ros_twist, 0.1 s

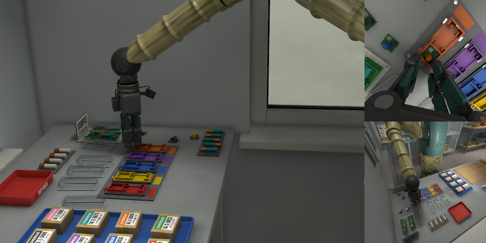R 873 -469 44, 0 1 -100, -59 81 1, 24. Base. Camera 188 883 655, 34 -87 -35, -94 -35 -4

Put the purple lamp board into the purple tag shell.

twist: {linear: {x: -0.076, y: -0.066, z: 0.072}, angular: {x: 0.00, y: 0.00, z: 0.71}}
gripper: {position: 0.024}
cmd_vel: {linear: {x: 0.000, y: 0.000}, angular: {z: 0.00}}
